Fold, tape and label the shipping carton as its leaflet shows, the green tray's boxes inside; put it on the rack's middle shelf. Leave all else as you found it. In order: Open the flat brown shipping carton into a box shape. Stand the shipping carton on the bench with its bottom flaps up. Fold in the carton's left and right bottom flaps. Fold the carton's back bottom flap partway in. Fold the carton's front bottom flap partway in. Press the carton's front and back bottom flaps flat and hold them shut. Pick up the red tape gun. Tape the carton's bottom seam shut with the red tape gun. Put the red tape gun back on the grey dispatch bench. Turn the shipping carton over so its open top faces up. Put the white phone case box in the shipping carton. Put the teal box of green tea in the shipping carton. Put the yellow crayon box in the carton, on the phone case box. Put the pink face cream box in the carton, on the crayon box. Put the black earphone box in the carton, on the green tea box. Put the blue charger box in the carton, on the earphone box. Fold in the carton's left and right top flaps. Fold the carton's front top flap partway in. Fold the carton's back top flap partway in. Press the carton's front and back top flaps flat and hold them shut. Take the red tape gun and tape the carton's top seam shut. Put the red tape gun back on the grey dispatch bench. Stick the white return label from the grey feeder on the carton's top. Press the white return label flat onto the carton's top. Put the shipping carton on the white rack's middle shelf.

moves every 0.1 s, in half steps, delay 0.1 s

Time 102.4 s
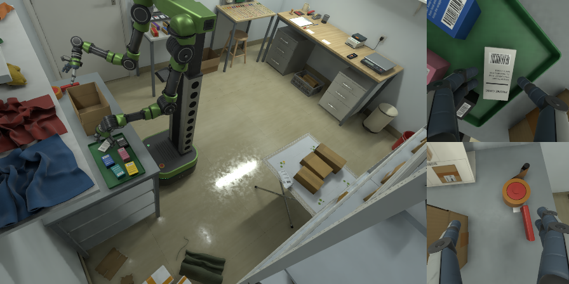C550 R293787589453582466442500581126t500425645i512574646m488574647e394760622 L377827482498600493405500531067t500543645i512458647m488458646e469762523

hold
Lt500496500i500504500m500504500
Lt500488500i500512500m500512500
Lt500488500i500512500m500512500
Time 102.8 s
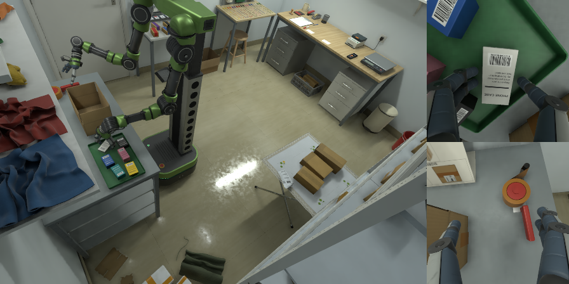C550 R293787589453582466442500581126t500425645i512574646m488574647e394760622 L377829482498600493405500532066t500542645i512459647m488459646e469762523

Lt500497500i500502500m500502500
Lt500492499i500506499m500506499
Lt500486497i500511498m500511498
Lt500482495i500514497m500514497
